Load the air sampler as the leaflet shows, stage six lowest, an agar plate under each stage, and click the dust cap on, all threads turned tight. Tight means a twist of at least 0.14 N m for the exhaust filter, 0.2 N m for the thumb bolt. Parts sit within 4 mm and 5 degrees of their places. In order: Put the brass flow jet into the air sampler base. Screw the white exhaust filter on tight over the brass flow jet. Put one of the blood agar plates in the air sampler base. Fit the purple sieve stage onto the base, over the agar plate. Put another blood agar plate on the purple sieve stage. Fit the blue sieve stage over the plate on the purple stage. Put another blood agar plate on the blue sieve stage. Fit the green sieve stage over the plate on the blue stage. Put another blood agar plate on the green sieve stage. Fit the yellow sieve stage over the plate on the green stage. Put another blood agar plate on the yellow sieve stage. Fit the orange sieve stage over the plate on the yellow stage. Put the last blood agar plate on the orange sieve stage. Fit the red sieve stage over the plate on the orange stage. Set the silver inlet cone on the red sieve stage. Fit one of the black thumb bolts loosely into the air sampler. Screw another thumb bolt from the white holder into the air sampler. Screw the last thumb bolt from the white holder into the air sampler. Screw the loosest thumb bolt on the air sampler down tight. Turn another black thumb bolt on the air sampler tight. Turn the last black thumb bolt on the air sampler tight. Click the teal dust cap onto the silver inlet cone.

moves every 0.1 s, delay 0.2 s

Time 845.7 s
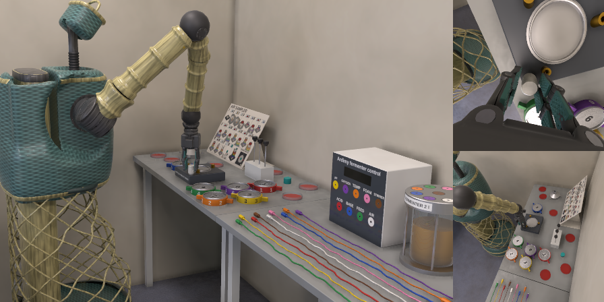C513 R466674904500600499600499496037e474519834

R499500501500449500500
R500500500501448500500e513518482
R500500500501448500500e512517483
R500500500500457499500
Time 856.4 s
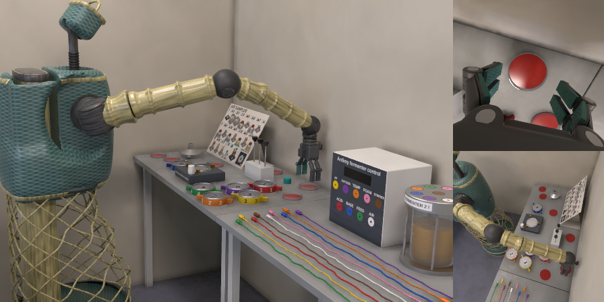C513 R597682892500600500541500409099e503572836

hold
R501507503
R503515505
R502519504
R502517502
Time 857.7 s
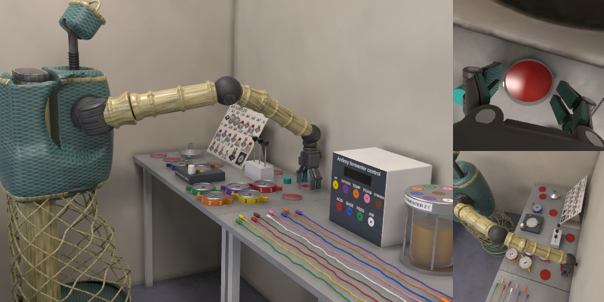C513 R598692894500600500541500409099e504580840

R500499500500500500485
hold
hold
hold
hold
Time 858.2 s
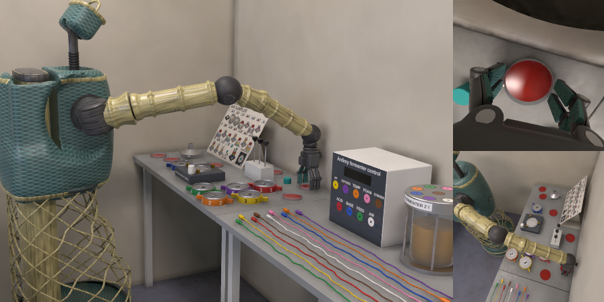C513 R598692894500600500541500409086e504579839

R499500500500500500497
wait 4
R500491500e500497496
R497482500e498489493
R485476497500498500500e494473486
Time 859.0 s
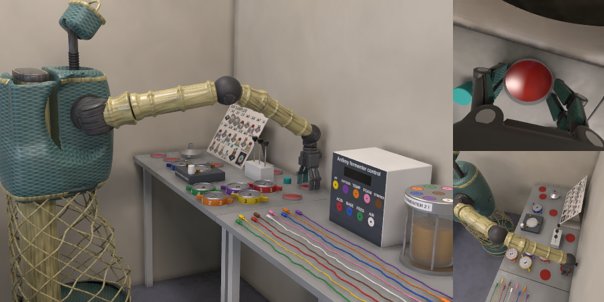C513 R597691894500600500541500409086e504579839

R470476494500496500500e491461479
R459479492500496500500e488457472
R452485491500496500500
R449487493500495501500
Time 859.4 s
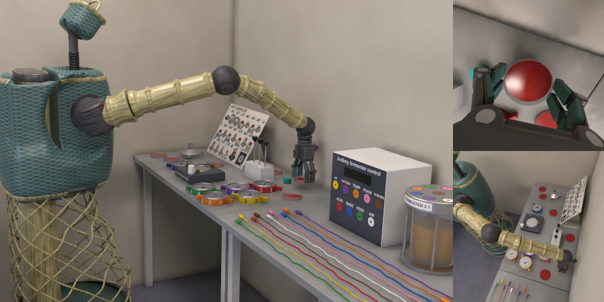C513 R589682892501600500544499410086e502569833

R448487496500495501500
R448487499499495501500e484468484
R448488501499495501500
R449489505500494501500
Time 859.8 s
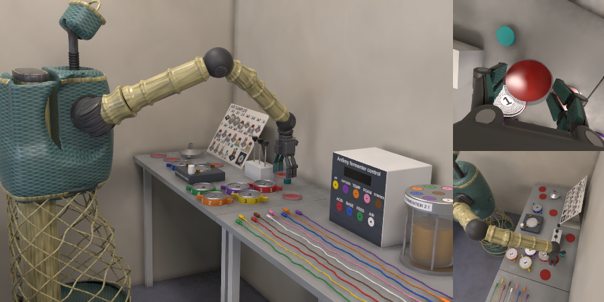C513 R567677889501600500550499414086e495551823

R449490508500494501500
R449494512499495501500e487478502
R450498516499495501500
R451500519500495501500
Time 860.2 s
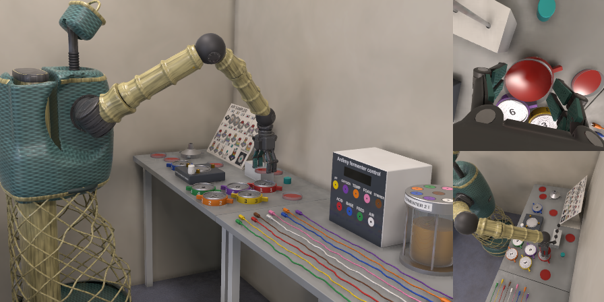C513 R545672892501600500557499418086e488537819

R452500521500495501500
R453499523500495501500e491487518
R455499526500495501500e491489520
R456500527500494501500e491489524
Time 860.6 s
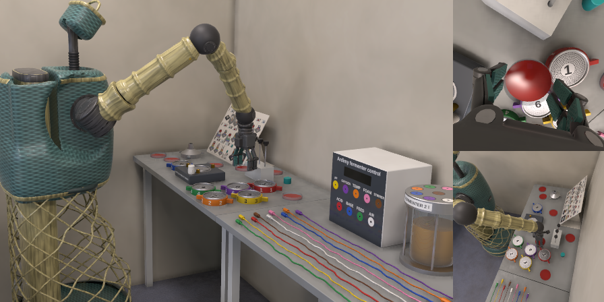C513 R524672900501600499563499423086e482529825

R456500528500494501500e491490527
R457499530500495500500e490491528
R459499531500495500500
R460499532500495501500
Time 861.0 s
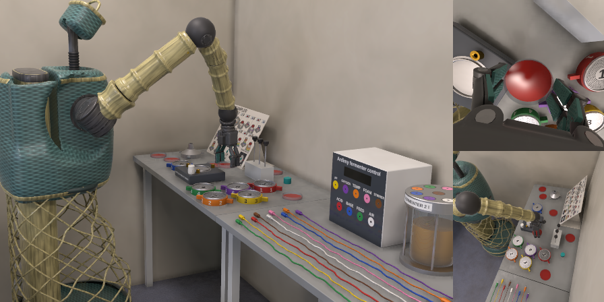C513 R505672912501600499570499428086e478523836

R462500530500495501500
R467500526500496501500e492497524
R475500520501497500500e494499518
R485502513501498500500
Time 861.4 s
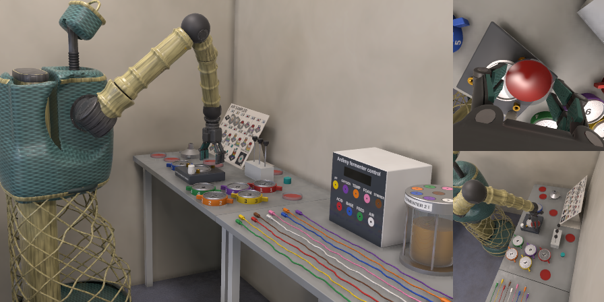C513 R487672926500600499575499434086e472520850

R493505507
R497504503
hold
hold
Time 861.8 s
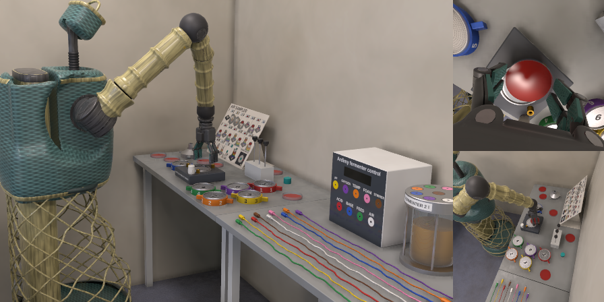C513 R482673931501600500576499435086e470520857

hold
hold
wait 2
R493501495
R487502490
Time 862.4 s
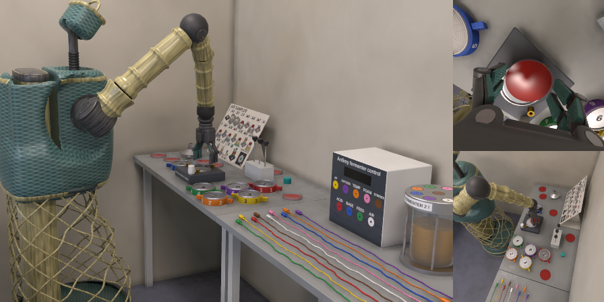C513 R482673931500600500576500435086e470520857

R484504489
R486507490
R492510494
R497511498
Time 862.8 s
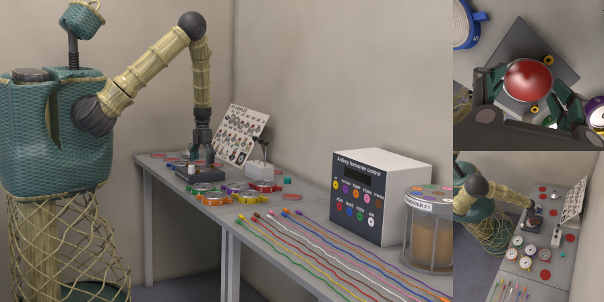C513 R477674928500600500576500436086e468518858

R500510500
R500507501
R500504500e503503500
hold
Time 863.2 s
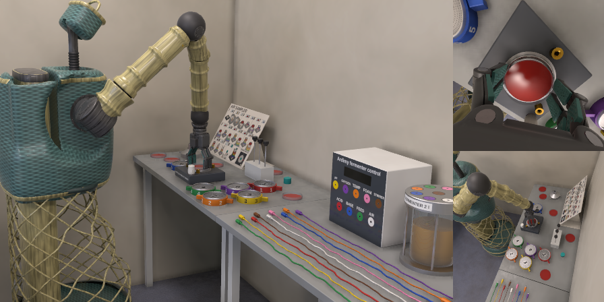C513 R475679926500600500576500435086e468519862

hold
hold
hold
R499500501500500500505
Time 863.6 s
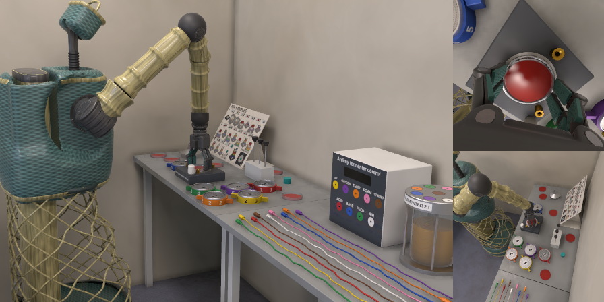C513 R475680926500600500576500436086e468520862

hold
R500500500
hold
R500495500
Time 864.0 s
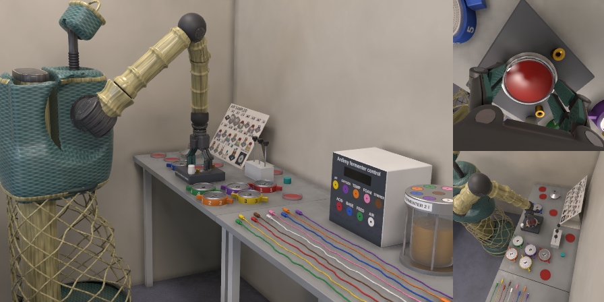C513 R475680926500600500576500436091e468520862

R500486500
R504480494500496500521
R513479484500490500500
R521484476500485500500
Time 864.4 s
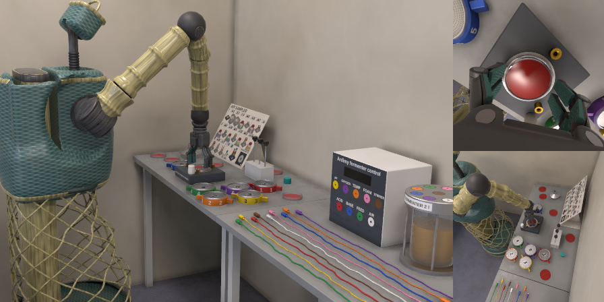C513 R475676926500600500577500436091e468518860

R525492471500482500500e517507451
R525496470500481500500e518511452
R525498470500482500500e515512454
R526500470500482499500e513513457
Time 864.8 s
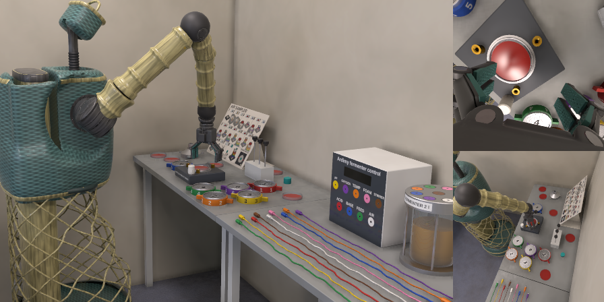C513 R484671915500600500590500456112e472518842

R526504470500481499500e512515460
R525507470499481499500e511517463
R525509470499482500500e510518465
R525509470500482500500e509518465
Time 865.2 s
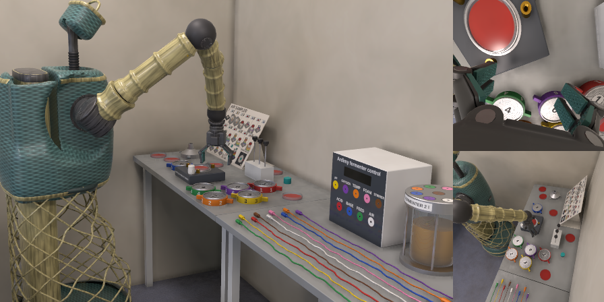C513 R496671901500600501599500484112e479524822

R525509470500482499500e507517465
R525509470499482499500e506519467
R525508471499482499500
R523507474500483499500
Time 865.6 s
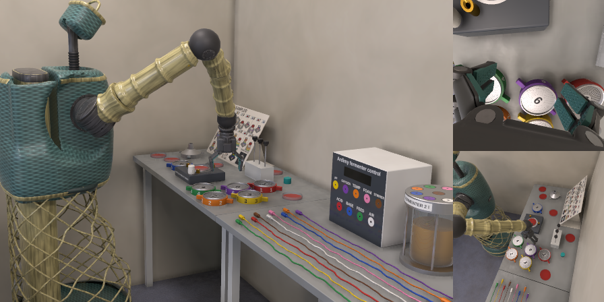C513 R507676887500600500599500512112e483533805

R519506478500486499500
R513505484499490500500
R509503490499494500500
R505501495500497499500e501505493
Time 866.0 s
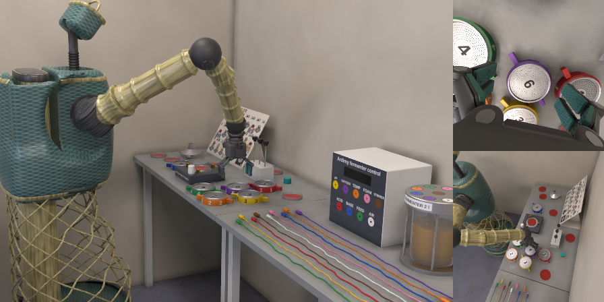C513 R516679876500600500594500535112e484540792

hold
hold
hold
hold
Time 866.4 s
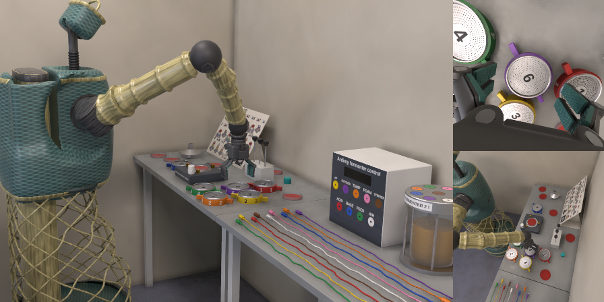C513 R518679874501600500592500539112e484543789

hold
R500507500
R501514500499500500500
R501517500
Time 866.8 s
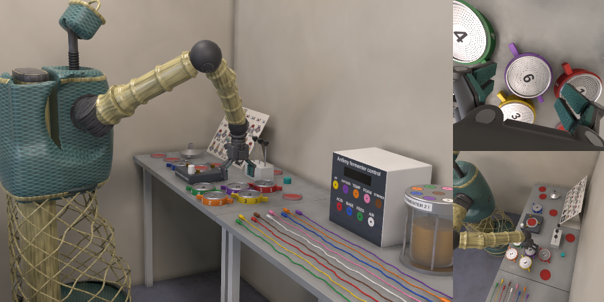C513 R518680874501600500592499539112e484542789

R501517501
R500515500
R500513500
R499511500e504508502
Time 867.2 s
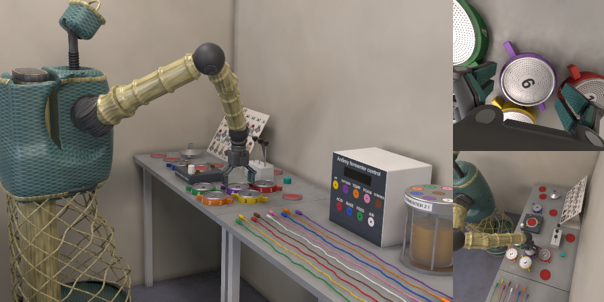C513 R519687874500600499592500539112e487545793

R500508500
R500504500
hold
hold
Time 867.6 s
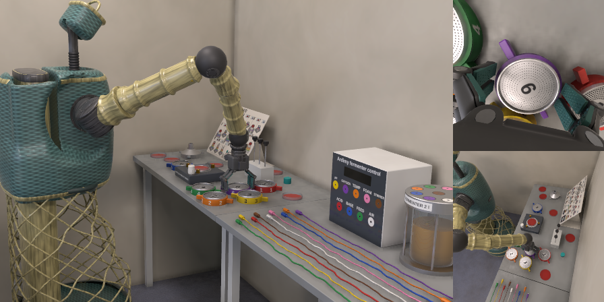C513 R519692874500600499592500539112e489548795

hold
hold
R500499500500500500486
hold
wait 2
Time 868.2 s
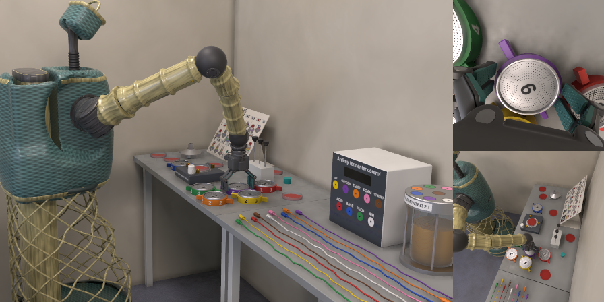C513 R519692874501600499592500539112e489548795

R500500501
hold
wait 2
R499491500
R498482502
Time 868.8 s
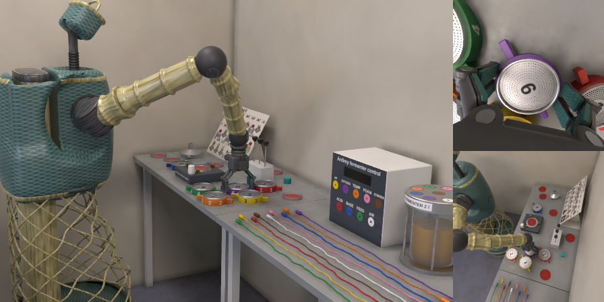C513 R519692874501600499592500539106e489548795

R491475512500504500490
R483472523500508501500e493481513
R477475533499511500500e495479524
R473480538499513500500e496480533
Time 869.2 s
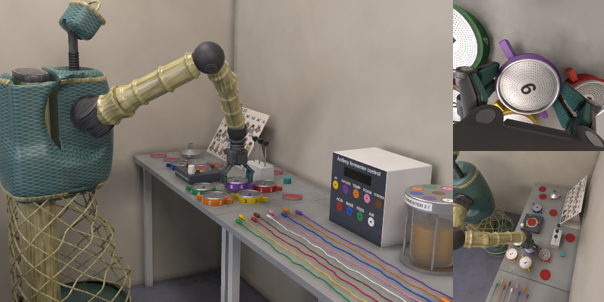C513 R516684878501600499594500535106e487544795

R471483540500513500500
R470484540500514501500
R471486541500514501500e493483540
R471490541501514500500e493486541
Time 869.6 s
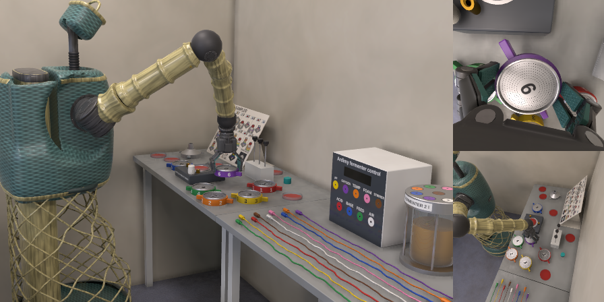C513 R505675894501600498599499516106e484534809

R470494541501514500500e492487544
R469496541500515501500e491488546
R470497542500514501500e489490547
R472498540501514500500e487492545
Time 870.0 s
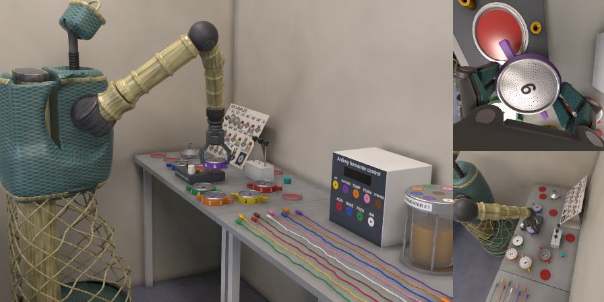C513 R492671913501600499600499493106e480527828

R476498534501512500500e488494537
R482498526500509500500e491496528
R488498518500506500500
R492499511501504500500
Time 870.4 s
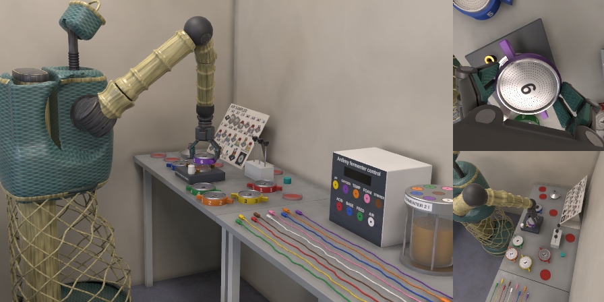C513 R480671929500600499596499474106e475523848

hold
hold
R500499500
hold
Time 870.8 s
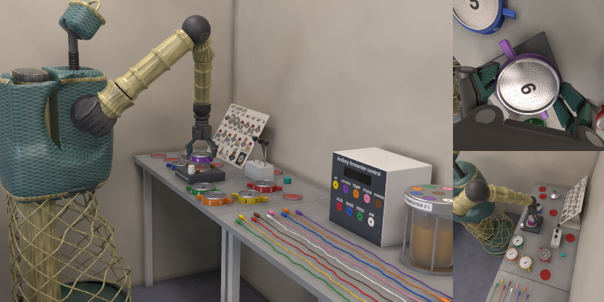C513 R477671933500600499595499469106e473522854

hold
hold
hold
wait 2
R497500492
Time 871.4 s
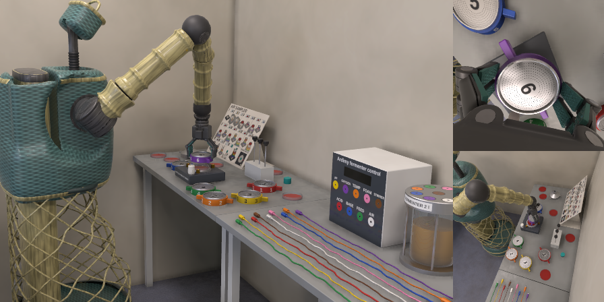C513 R477671933500600499595499469106e473522854

R495502485
R496506484500499500500
R496510488
R498511494
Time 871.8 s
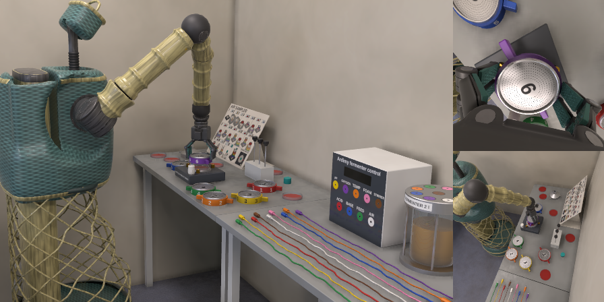C513 R476671929501600499595499469106e472521852

R499510498
R499509500
R500508500
R500507500e503505504
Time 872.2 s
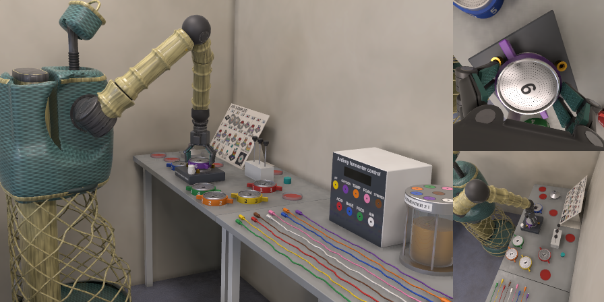C513 R475676926500600499595499470106e473522854

R500506500e503505503
R500504500e501503503
Re500501501
hold
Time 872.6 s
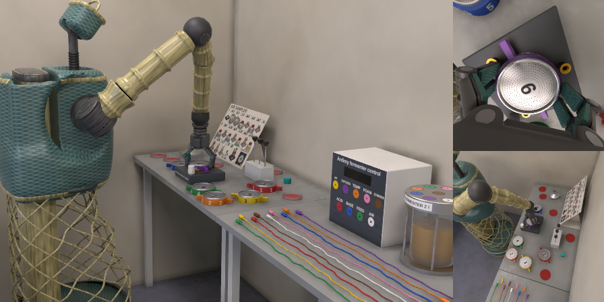C513 R475680926500600499595499470106e474523856

hold
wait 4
R500500500500500500510
hold
hold
